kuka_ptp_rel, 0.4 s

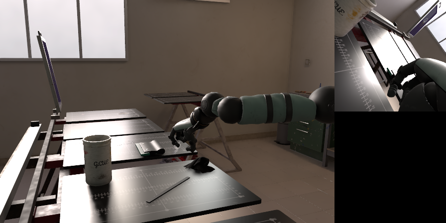R joints 26 44 50 57 -42 -24, 528 -463 1004, -15 -28 -95, 44 -88 20, 14, tips 15 26 109, 23 67 110, 5 44 74, -11 40 66, -27 38 60. Torso joints 395. Base. Camera 892 413 1309, -32 -93 -18, -94 33 0

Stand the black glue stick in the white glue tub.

PTP_REL {A1 10.28, A2 -3.62, A3 -3.20, A4 -25.02, A5 -5.76, A6 21.35}
GRIP(16.1)
SET_thumb({thumb_x -0.1, thumb_y 0.1, thumb_z -1.2})
